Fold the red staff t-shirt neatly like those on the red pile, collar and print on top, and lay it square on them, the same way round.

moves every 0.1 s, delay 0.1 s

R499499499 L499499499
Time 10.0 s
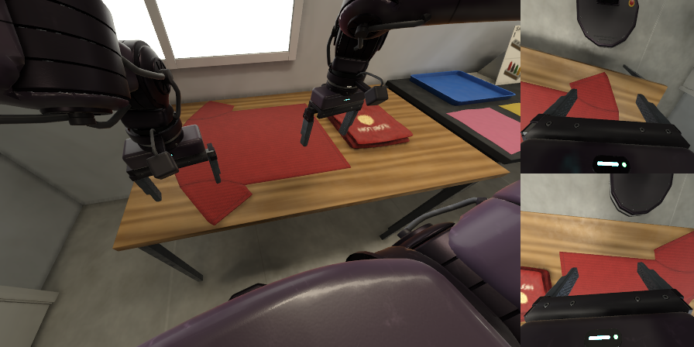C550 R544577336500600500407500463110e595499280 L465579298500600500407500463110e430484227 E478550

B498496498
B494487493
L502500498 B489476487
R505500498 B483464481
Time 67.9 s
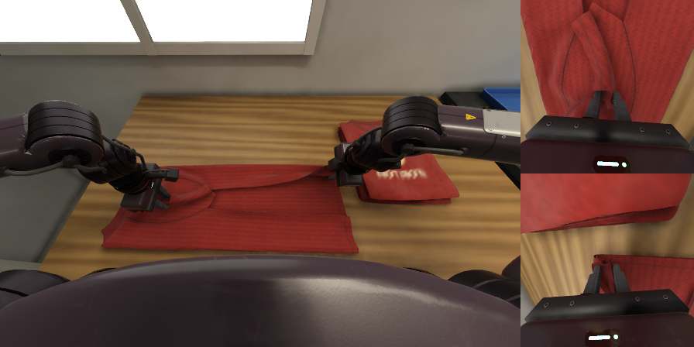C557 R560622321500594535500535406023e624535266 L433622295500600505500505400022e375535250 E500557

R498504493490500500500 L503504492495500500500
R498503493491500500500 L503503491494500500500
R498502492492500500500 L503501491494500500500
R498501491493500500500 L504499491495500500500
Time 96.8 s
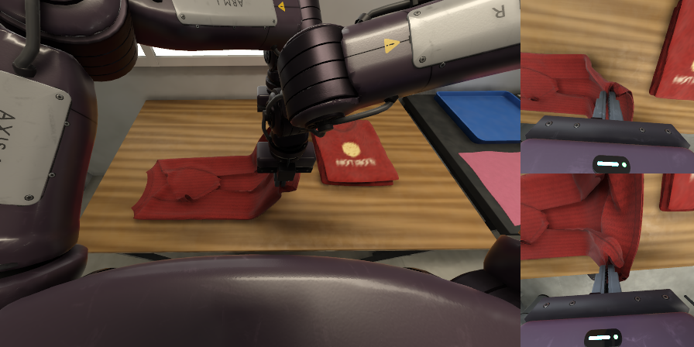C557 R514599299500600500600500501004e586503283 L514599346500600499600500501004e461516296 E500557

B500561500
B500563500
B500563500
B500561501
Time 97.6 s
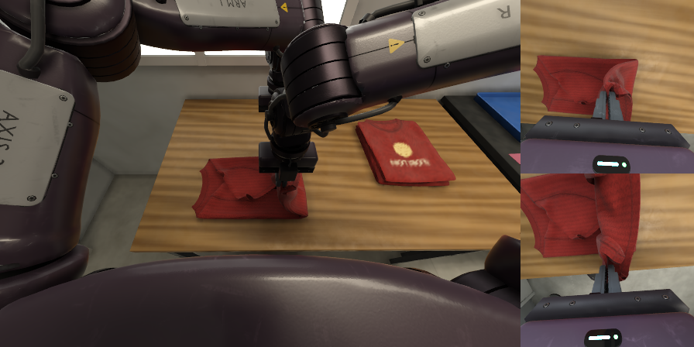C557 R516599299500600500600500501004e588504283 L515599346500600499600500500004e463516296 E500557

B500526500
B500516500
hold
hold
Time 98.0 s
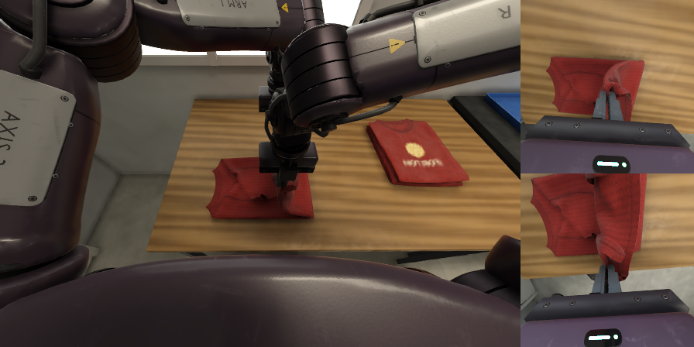C557 R516599299500600500600500501004e586504283 L515599346500600499600500500004e462516296 E500557

hold
hold
hold
hold
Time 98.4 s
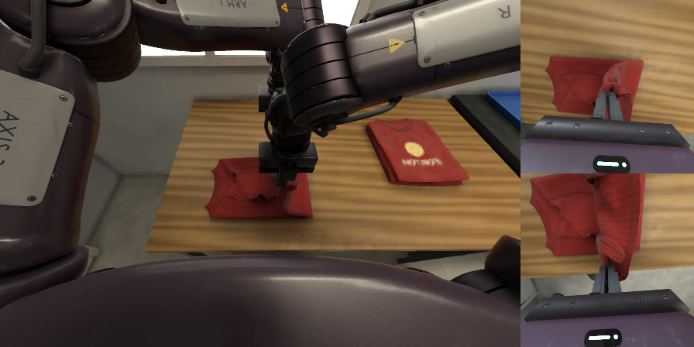C557 R515599299500600500600500501004e584504283 L515599346499600499600501500004e459516296 E500557

hold
hold
hold
hold
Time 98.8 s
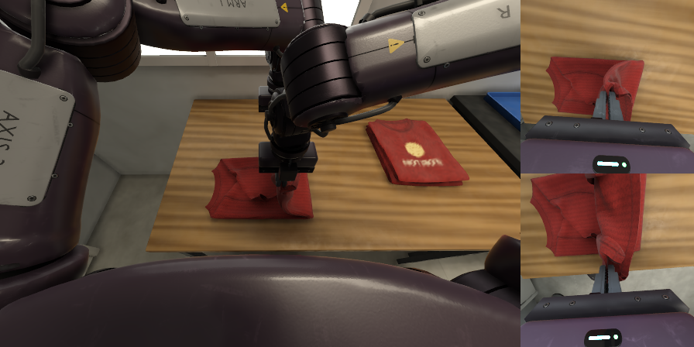C557 R515599299500600500600500501004e584504283 L515599346500600499600500500004e460516296 E500557

Re501505504
Re503513509
Re505518513
Re504521514
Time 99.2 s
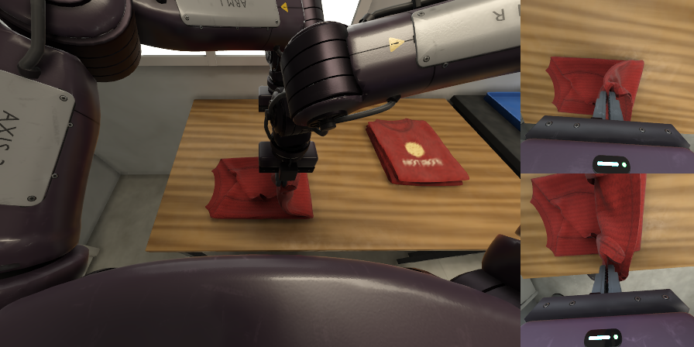C557 R515599299500600500600500501004e585506285 L515599346500600499600500500004e460516296 E500557

Re503521514
R496502498 L496501498
R491505498500500499500 L492504498500500499500
R487508499 L487508498500500498500
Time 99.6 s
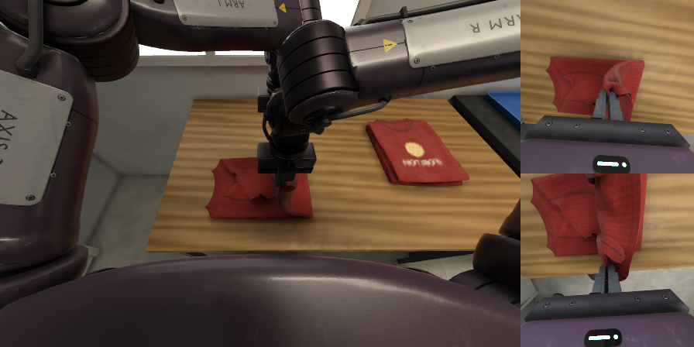C557 R514600299500600500600500501004e586513290 L514600346500600499600500500004e459516296 E500557

R484510500500500498500 L483510500501500498500
R481512499 L481512500501500498500
R480514499501500498500e473502509 L480514499500500498500
R479515499501500498500e471503509 L479515499500500498500
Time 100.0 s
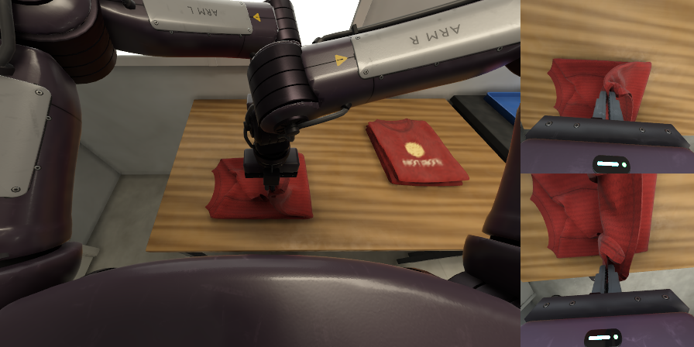C557 R507605299503600500600497501004e578515294 L507605347503600500600497500004e451517298 E500557

R478515499500501498500e470506509 L478515499501500497500
R479516499500500498500 L479516499
R479516499501500498500 L479517499500500498500
R481516499501500498500 L481516499500500498500
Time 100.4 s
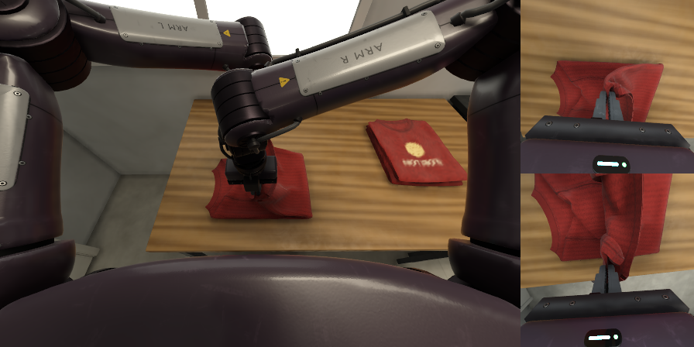C557 R498613299507600500600493501004e565516298 L498613347506600500600494500004e440520299 E500557

R483516499500500498500 L483515499500500497500
R484515498 L485515498
R485515498500500499500 L485515499500500498500
R487516499501500498500 L486516499500500498500
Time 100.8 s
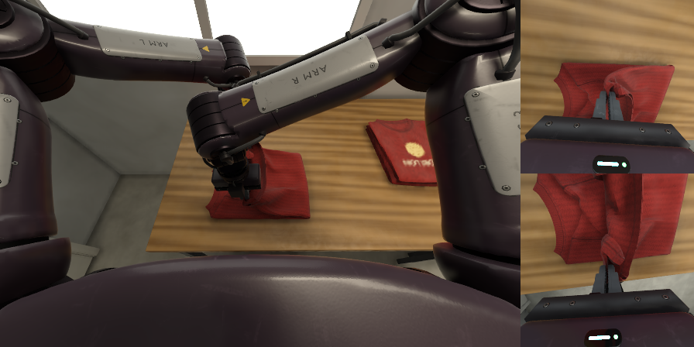C557 R490620299509600500600491501004e553521300 L490620346510600500600490500004e431524299 E500557

R487517499501500498500 L486517499501500498500
R487517499500500498500 L486517499501500498500
R487517499500500498500 L487517499500500498500
R487517499500500498500 L488517499500500498500
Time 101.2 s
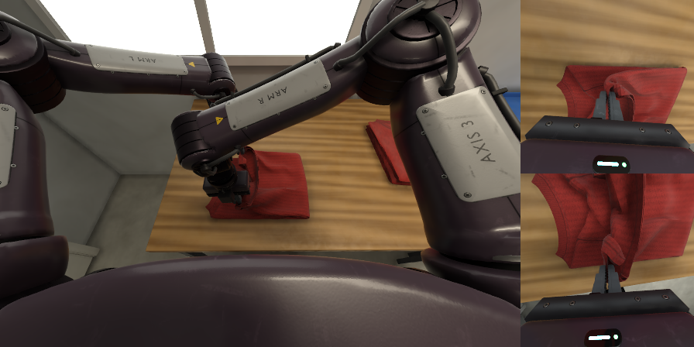C557 R484628299513599500599487501004e543526300 L484628347513599500599487500004e424528299 E500557

R489517499500500498500 L489516499500500498500
R490515499 L490515498500500498500
R491514499501500499500 L491514499
R493512499 L492513499500500499500e496506500
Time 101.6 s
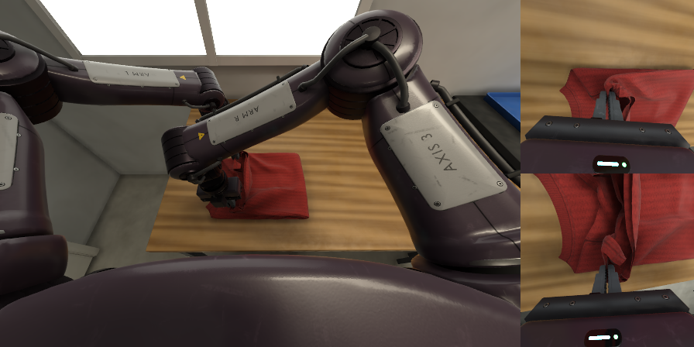C557 R479636299516599500599484501004e534531299 L479636346516599500599484500004e420533299 E500557

R494511499500500499500 L493510499500499498500e497505500
R496507499500500499500 L496506499
L499502499
hold
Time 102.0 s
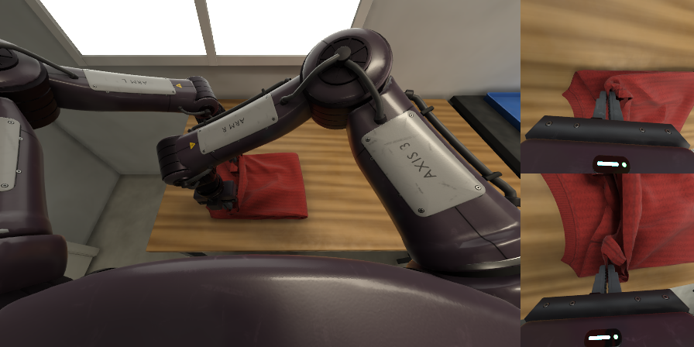C557 R476640299517598500598483501004e529534298 L476640347518598500598482501004e418535298 E500557

hold
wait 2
R501499499 L501499499
R503499499 L503499499
hold
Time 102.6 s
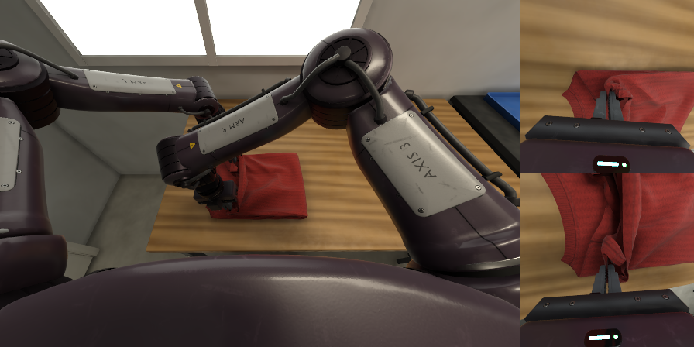C557 R476640299517598500598483501004e529534298 L476640347518598500598482501004e418535298 E500557

hold
hold
hold
R498501499500500502500 L497500499500500502500
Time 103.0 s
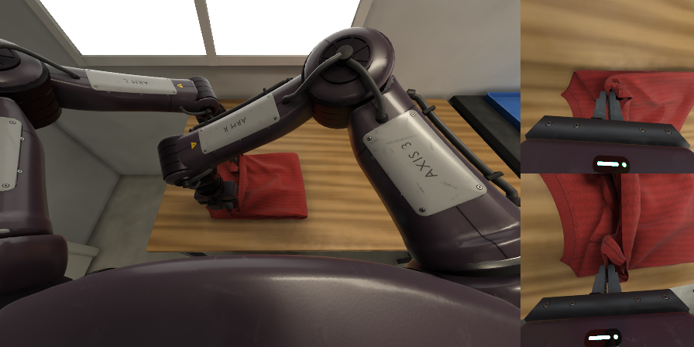C557 R477640299517599500599483501004e529534298 L477640347518598500598482501004e418535298 E500557

R495502499500500504500 L494502499500501505500
R493503500500500506500 L493503499501501507500
R491503500500500507500 L491503499501500507500e508503504
R491503500500501507500 L491503499500500507500e506506504
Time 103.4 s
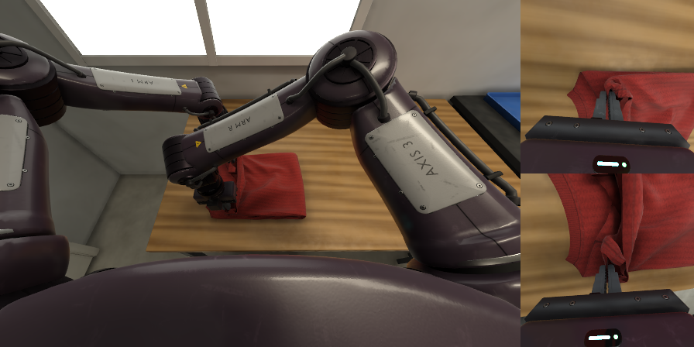C557 R474641299511599500599489501004e531535299 L474641347510599500599490500004e420534299 E500557

R492502500500500506500 L492502499500500506500e507506504
R496501500 L496500500500500504500e506504503
R499500499500500501500
hold
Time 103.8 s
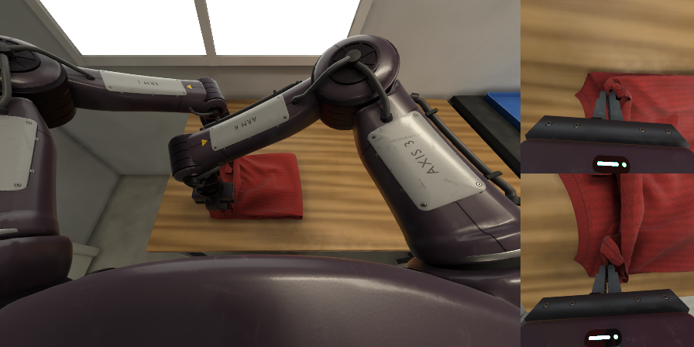C557 R471642300504600500600496501004e533537300 L471642347503600500600497500004e422536300 E500557

hold
R501499499500500501518 L501500499500500500518
R501499499500500500500
hold
L500499498
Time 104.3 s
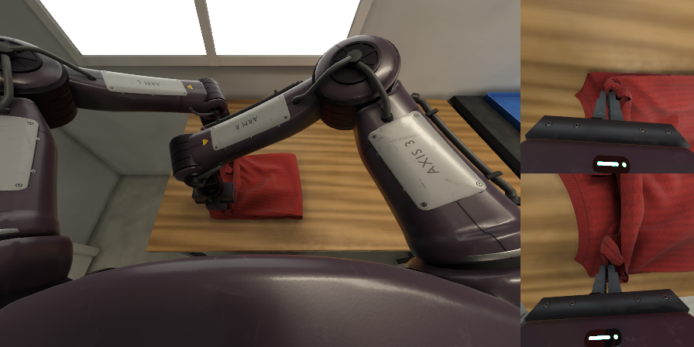C557 R471642300504600500600496501006e533537300 L471642347503600500600497500010e422536300 E500557

hold
hold
hold
R501500499500500501500 L500500499500500501500
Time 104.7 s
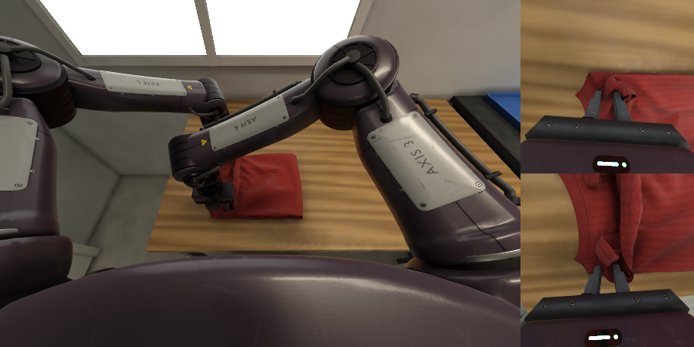C557 R471642300504600500600496501022e533537300 L471642347503600500600497500022e422536300 E500557

R499502499500500503500 L498502499500500502500
R497504499500500505500 L497504499500499504500
R495505499500500506500 L495504499501499505500
R494504499500500506500 L494504499501500506500
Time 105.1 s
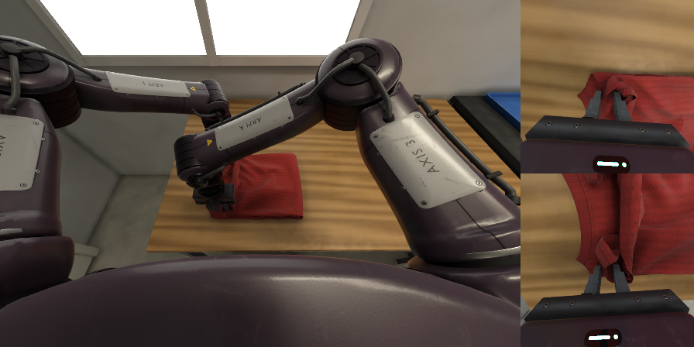C557 R470643300499600500600501501022e535538301 L469644347499600500600501501022e423537301 E500557

R493503498501500506500 L493504498500500506500
R492502498501501507500 L492502498500500506500e508508504
R491501499500500507500 L490501499500500507500e506508503
R489501500500500507500 L489501500500500507500e507506503
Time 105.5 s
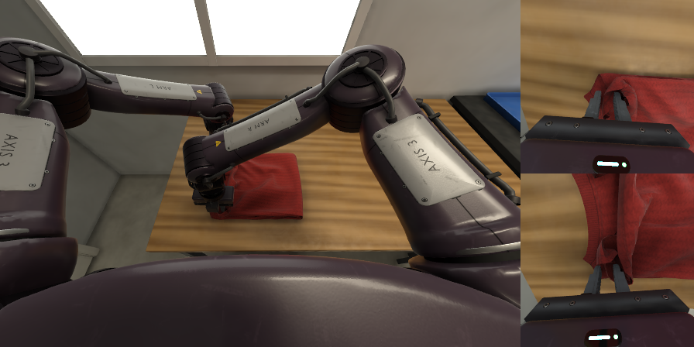C557 R466645299489599500599511500022e538540303 L465645346490599500599510501022e426538302 E500557

R487501499500500507500 L487501499500500507500e509502503
R486500499500500507500 L486500498500500507500e508500502
R485500499500500508500 L485499499500500508500
R485500499500500508500 L484500499500500508500
